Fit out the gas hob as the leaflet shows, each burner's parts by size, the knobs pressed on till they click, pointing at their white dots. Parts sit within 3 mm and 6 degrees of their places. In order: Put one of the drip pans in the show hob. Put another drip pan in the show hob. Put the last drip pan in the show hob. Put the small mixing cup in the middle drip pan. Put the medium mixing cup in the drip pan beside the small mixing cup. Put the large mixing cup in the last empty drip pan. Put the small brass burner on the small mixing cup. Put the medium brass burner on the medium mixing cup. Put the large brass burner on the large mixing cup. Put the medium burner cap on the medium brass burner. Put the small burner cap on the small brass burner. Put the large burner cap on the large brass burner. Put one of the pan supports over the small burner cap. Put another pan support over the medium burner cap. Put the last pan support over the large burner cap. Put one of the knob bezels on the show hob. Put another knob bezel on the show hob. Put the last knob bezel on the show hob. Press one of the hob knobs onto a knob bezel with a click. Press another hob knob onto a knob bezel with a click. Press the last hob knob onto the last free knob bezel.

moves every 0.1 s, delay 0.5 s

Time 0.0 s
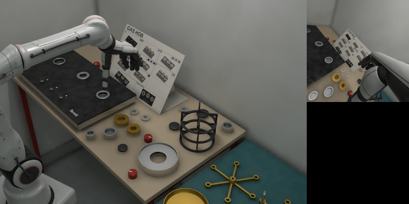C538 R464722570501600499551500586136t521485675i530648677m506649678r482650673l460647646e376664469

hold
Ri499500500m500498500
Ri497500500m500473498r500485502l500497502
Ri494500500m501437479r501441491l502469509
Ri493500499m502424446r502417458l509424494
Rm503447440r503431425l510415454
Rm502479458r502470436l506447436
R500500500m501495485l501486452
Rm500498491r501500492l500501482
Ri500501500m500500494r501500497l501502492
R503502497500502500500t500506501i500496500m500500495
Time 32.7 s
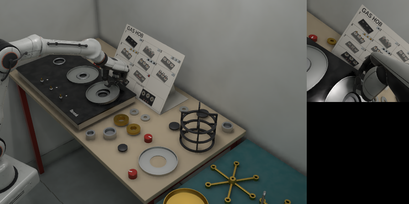C538 R452785641498600498577502563000t524557653i527574656m509564589r486560580l469559573e367684544

Rt500499500i500500499r501500500
Rt500499500i500501500
Rt500498500i500501500
Rt500498499i500502499
R500499499t500496499i499504499m500500501r500499501l500500501
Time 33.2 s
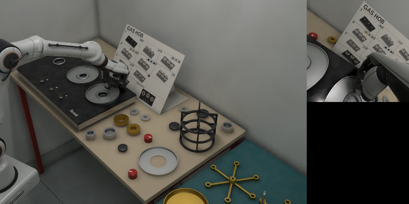C538 R452788641498600498577503563000t524557654i527574656m509564589r485561579l468559572e368685545

Rt500490500i498513499m500501505r499499502l500499502
Rt501492501i499510500m500498509r499497509l501497507
Rt501496501m499497511r500497507l501498504
Rm499498510r500496506l501498507
Rm500498505r500498504l501499506
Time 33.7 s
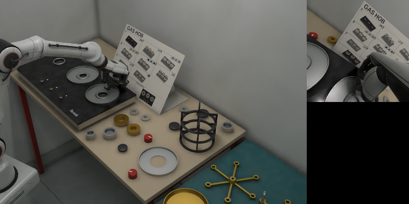C538 R452789642498600498577502563000t524554653i526577656m509564589r487561579l469559572e368685545

Rm500500503r500500503
Rm500501502r500500502
Rr500501502
R500498499r500501502l500500501
R500491498m500500501r500501502
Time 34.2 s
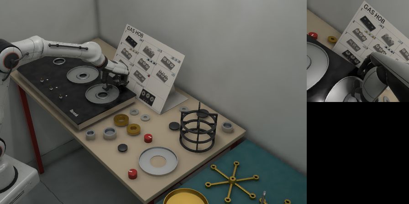C538 R452789641498600498577502563008t524546654i525588656m509561602r486556589l469556580e368685545

R501482496
R508481484500503499500
R516486468500506500500
R522493455500509500500
R526497448500510500500
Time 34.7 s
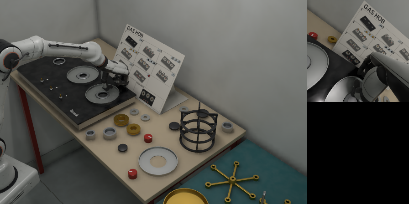C538 R452788641498600498577503563008t524546654i525588656m509562605r486556593l469556584e368685545

R526501445499510500500
R526503444499511500500
R525504444499511500500
R525505444499510500500
R527505443499511500500
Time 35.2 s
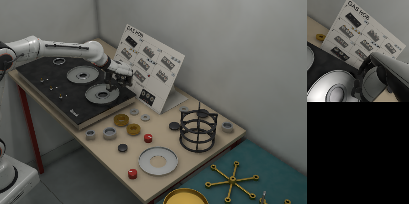C538 R460782626499600499584502555007t524546654i525588656m509562605r486557593l469556585e366682539

R527506443499511500500
R527506446499510499500
R528506446498510499500
R530505446498511500500
R532505447499511500500
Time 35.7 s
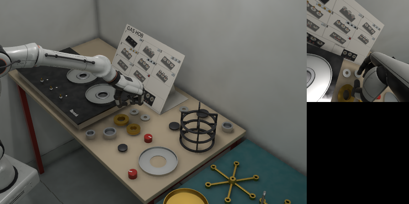C538 R474784596498600500593502537007t524546654i525588656m509562605r486557593l469556585e365680530

R534505449499511499500
R536506450499511499500
R537506454498510499500
R538507457498510499500
R536507462499509499500
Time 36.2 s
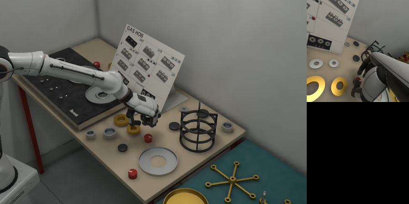C538 R490787566497600500598503518007t524546654i525588656m509562605r486557593l469556585e369680525

R532508469499508499500
R527507476499505498500
R520506484499502498500
R514505489
R508505494
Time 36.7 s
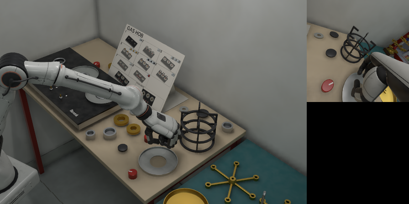C538 R510791541496600501600504499007t524546654i525588656m509562605r486557593l469556585e383686522

R504503498
R501501499
hold
hold
hold
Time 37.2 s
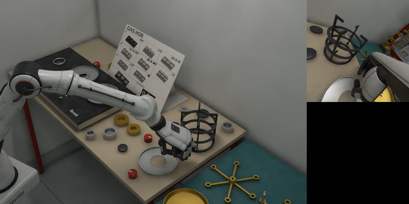C538 R522795531497600500600503493007t524546654i525588656m509562605r486557593l469556585e394692520

hold
hold
R498499501
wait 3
R499503500
R499507501
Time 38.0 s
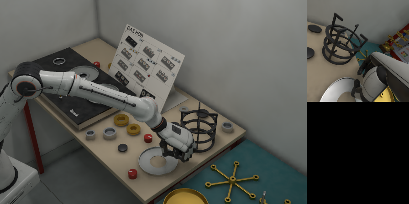C538 R523796530498600500600502493007t524546654i525588656m509562605r486557593l469556585e395693520

R499511501
R499511500
R499510500
R499508500
R499505500
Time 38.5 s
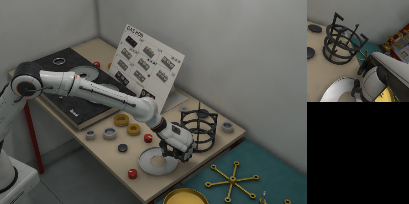C538 R522797530498600500600502493007t524546654i525588656m509562605r486557593l469556585e395693520

R499502500
hold
hold
Rt500502501i500498501
Rt500504501i500496501
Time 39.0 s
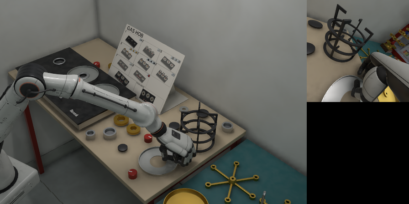C538 R522803531497600500600503493007t524546654i525588656m509562605r486557593l469556585e397694520

Ri500495500
Rt500503500i501494500
Rt500503500i501494500
Ri501495500
Rt500503500i500494500
Rt500503500i500494500
Rt500503500i500499499
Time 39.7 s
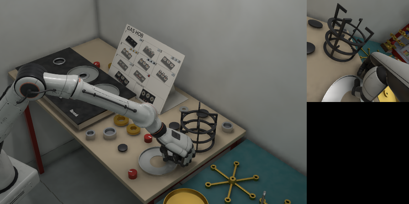C538 R522803531498600500600502493002t524550655i525584657m509562605r486557593l469556585e397695520

Rt500504500
Rt500499500i500498499
Rt501506497i502490496m500500498r500501498l501500498
Rt502513493i503483491m500499495r500500496l501501496
Rt503520489i504480487r500500496
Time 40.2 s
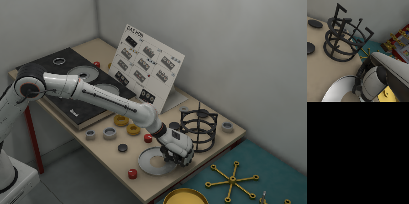C538 R523803531498600500600502493000t524554654i526576658m509562605r486557593l469556585e397695520

Rm500500495r500500496l501501496
Rt503520489i503480488m500500495r500500496l501501497
Rr500501496l501501497
Ri504480487m500500496r500501496l500501497
Rt503521488m500500496r499501496l500500497
R499498500t504521488m500500496r499501496l500500497
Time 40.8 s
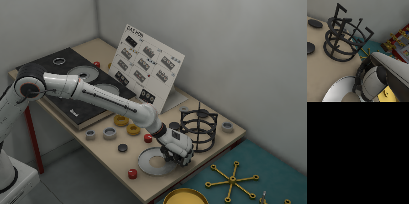C538 R523803531498600500600502493000t525556654i528574656m509561601r486557589l470557581e397695520

R499493500m500501496l500501497
R498487500
R496480502m500502498r500502498l500501498
R492476506500499500500
R485474512500497500500
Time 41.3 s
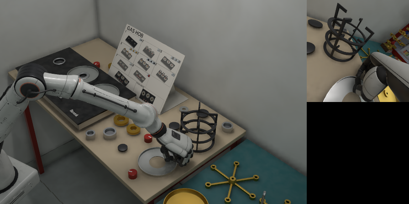C538 R522803531498600500600502493000t524556654i527573656m509561594r486558583l470558576e397695520

R478474519500495500500m500501499r499502499
R471477526500494501500
R466480530500493501500
R463483534500492501500
R462486536500492501500
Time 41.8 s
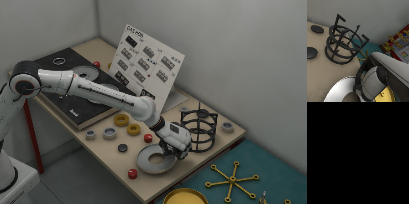C538 R520794532498600500600502494000t524556654i527573657m509563590r486560580l469559572e393692520

R462490538500491501500
R463493539500491502500
R463494540500492502500
R464494540500492501500
R464495540501491501500
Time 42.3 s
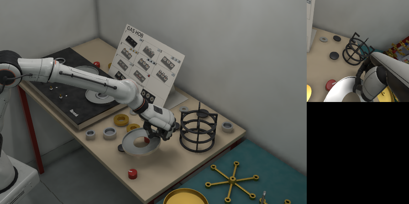C538 R504783548499600499600501506000t524556654i527573657m509564589r485561579l469559572e378683522

R464495541501491502500
R466494541501491502500
R466494542500491501500
R466494542500492501500
R466495542501492502500
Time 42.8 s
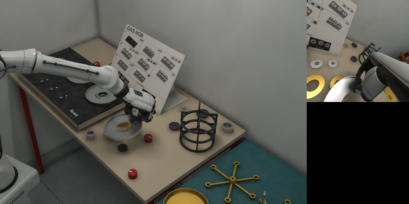C538 R484780570499600498598501522000t524556654i527573657m509564589r485561579l469559572e364679523

R467494543501491502500
R468494543501491501500
R468494544501491501500
R468494544501491501500
R469495543501492501500
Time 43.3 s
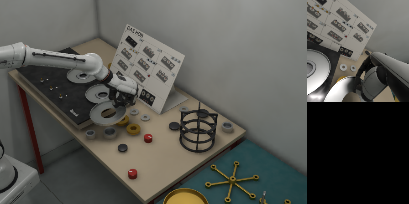C538 R466777592499600498593501537000t524556654i527573657m509564589r485561579l469559572e356677524

R470495543501492501500
R470494544501491501500
R470494544501491501500
R470494544501492501500
R470494544501492501500
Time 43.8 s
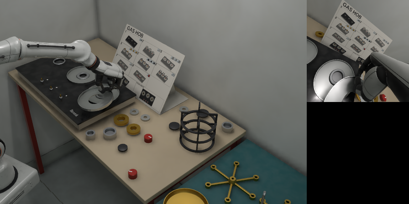C538 R448774616499600498586502552000t524556654i527573657m509564589r485561579l469559572e353677526

R470494545501491501500
R471494544501491501500
R471494544501492501500
R471494545501492501500
R471494544501491501500
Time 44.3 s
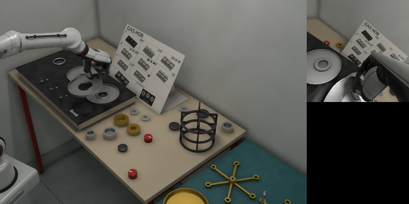C538 R432771641500600498577502564000t524556654i527573657m509564589r485561579l469559572e354678533

R471494543501491501500
R471493544501492501500
R471494544501492500500
R471494544501491500500
R471494543502491501500
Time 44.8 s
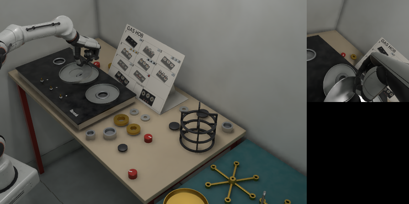C538 R416768665499600497565503576000t524556654i527573657m509564589r485561579l469559572e356682545

R471497544502492501500
R471501542501492500500
R471506543501492500500
R473511541501492501500
R476518535501493501500
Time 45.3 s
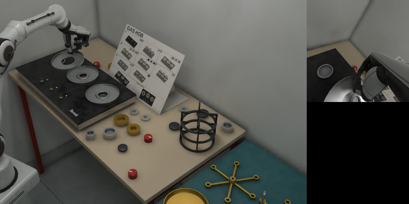C538 R400765690500600497552503585000t524556654i527573657m509564589r485561579l469559572e357690561

R480523528502494501500
R487523519
R494520510502498500500
R498514504
R500509501
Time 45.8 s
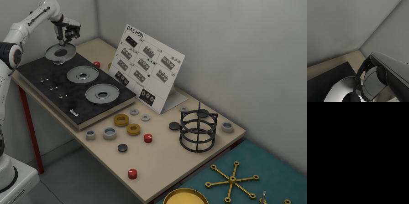C538 R385769714500600496539504592000t524556654i527573657m509564589r485561579l469559572e356705580

R500504500t505521488i504481488
R501501499
hold
hold
R500499499
